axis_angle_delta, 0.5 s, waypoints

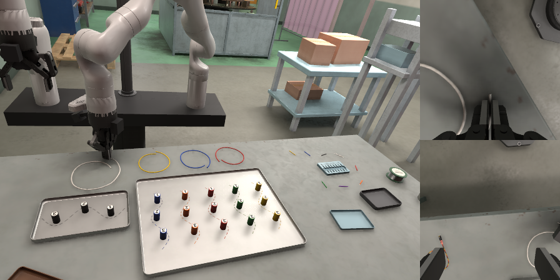R 501 -210 204, 0 0 -100, 0 100 0, 85. L 554 -24 25, 0 0 -100, -89 46 0, 2. Camera 1249 96 529, -81 23 -54, 19 97 12

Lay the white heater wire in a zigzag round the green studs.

right position: 0.0 0.0 0.0
left position: 8.4 3.7 16.4; rotation: -0.39 0.08 0.92 30.6; gripper: 0.0
